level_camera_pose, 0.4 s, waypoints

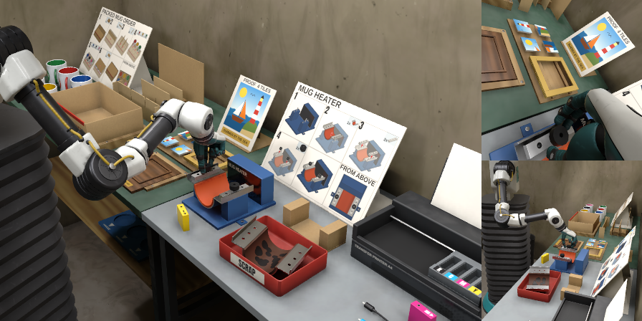R -102 844 1517, 1 100 -1, 22 1 97, 31, tips 16 24 124, 23 70 125, 6 70 125, -10 40 65, -21 39 60. Base. Camera 952, 0 48 88, 100 0 0
R474711629501600499522501597031t500500500i500500500m500500500r500500500l500500500 B500500500

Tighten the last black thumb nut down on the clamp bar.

R475711629500600500447500585031t499502500i500499500m500499500r500500501l501500499 B500499500
